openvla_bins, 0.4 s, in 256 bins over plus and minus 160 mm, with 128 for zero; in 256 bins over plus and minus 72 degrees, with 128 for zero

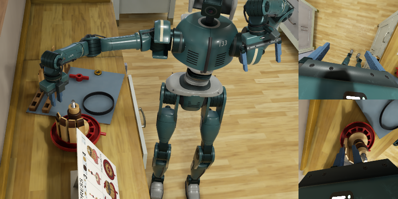R -383 6 1548, -7 74 66, 60 -50 62, 24. L 399 -129 1330, 23 83 51, -96 27 -1, 110. Base. Camera 2239, 7 -74 -67

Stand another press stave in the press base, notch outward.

128 128 128 128 128 128 56 128 128 128 128 128 128 255 128 130 120
